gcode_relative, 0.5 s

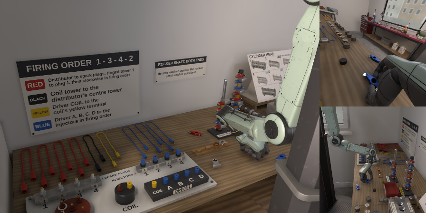R 441 -75 799, 28 -20 -94, -57 -82 0, 13, tips 23 33 128, 24 78 131, 8 53 89, -13 48 80. Base. Camera -559 438 1501, 91 -6 -41, -6 -100 2

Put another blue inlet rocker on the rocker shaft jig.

G91 G1 X0.0 Y0.0 Z0.0 A0.0 B0.0 C0.0 S7.3
M100 (thumb) 0.4 3.4 -0.6
M100 (index) 0.5 -3.4 -1.6
M100 (ring) 0.0 0.0 -1.1
